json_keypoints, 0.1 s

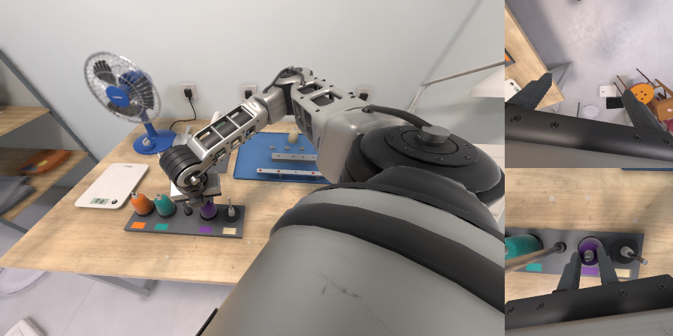R 380 -195 108, 24 -20 -95, -64 -77 0, 26. L 400 366 396, 0 0 -100, 0 100 0, 110. Base. Head -51 45. Camera 91 -63 522, 44 -55 -71, -78 -63 0
{"right": {"points": [351.1, -171.9, 221.8, 394.1, -177.8, 107.6, 365.0, -213.1, 107.6]}, "left": {"points": [400.1, 366.5, 516.0, 400.0, 431.4, 396.0, 400.0, 301.4, 396.0]}, "base": [0.0, 0.0, 0.000], "head": [-0.889, 0.787]}

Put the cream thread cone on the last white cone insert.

{"right": {"points": [360.4, -185.0, 233.8, 403.4, -190.8, 119.6, 374.3, -226.2, 119.6]}}
